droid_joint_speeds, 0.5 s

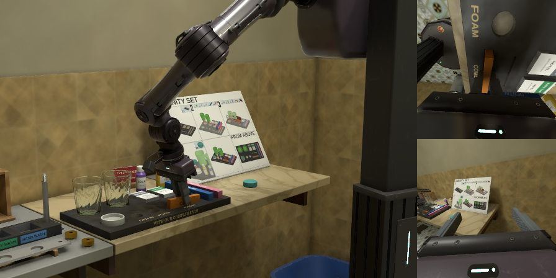R joints -27 80 -45 82 65 52 -95, 358 -407 1039, 70 71 -7, 71 -70 -3, 110. L joints -33 54 4 94 -57 -14 -1, 270 382 837, 9 -29 -95, 95 31 0, 14. Torso joints 901. Base. Camera -1122 1030 1290, 87 -45 -18, -46 -89 0

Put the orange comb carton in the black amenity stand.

[0.00, 0.00, 0.00, 0.00, 0.00, 0.00, 0.00, 0.00, -0.02, 0.01, 0.02, 0.03, -0.01, -0.01, 0.02, 0.90, 0.000, 0.000, 0.000, 0.000]
